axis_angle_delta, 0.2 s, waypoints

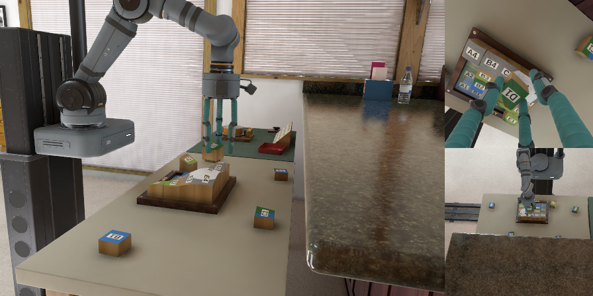R 523 -68 151, 0 0 -100, 97 -26 0, 52. Base. Camera 726 -951 361, -21 95 -23, 97 22 4

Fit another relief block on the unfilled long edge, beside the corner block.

position: -2.2 0.0 0.0; rotation: -0.01 0.02 1.00 23.8; gripper: 1.4
